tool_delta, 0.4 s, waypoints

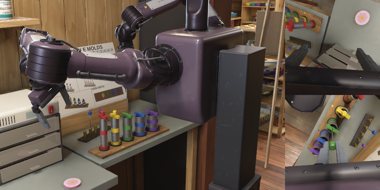R -70 386 1446, 0 100 1, -99 0 12, 14. L -296 415 1159, 24 91 33, -47 41 -78, 110. Base. Camera 654, 0 29 96, 100 1 0

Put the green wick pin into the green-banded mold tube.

R500500572500498500486 L500500500 B500500500
